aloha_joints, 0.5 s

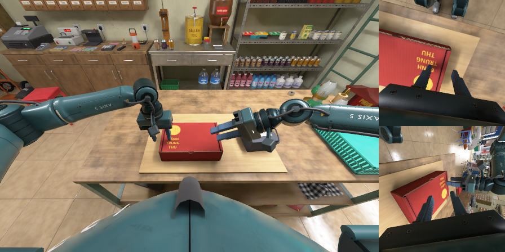R joints 100 65 -115 123 -48 27 22, 391 -93 185, 12 83 -54, -11 55 83, 40. L joints 78 36 -83 105 -99 89 -111, 437 111 110, 1 -7 -100, -2 100 -7, 48. Torso joints 407. Base. Head 0 46. Camera 110 0 516, 69 0 -72, 0 -100 0
[1.353, 0.632, -1.444, 1.841, -1.723, 1.550, -1.932, 0.44, 1.748, 1.128, -2.008, 2.152, -0.838, 0.476, 0.387, 0.36, 0.407, 0.000, 0.000, 0.000, 0.002, 0.804]

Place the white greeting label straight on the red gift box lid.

[1.458, 0.526, -1.407, 1.632, -1.652, 1.650, -2.033, 0.44, 1.935, 1.218, -2.309, 2.256, -0.948, 0.031, 0.786, 0.36, 0.407, 0.000, 0.000, 0.000, 0.002, 0.803]
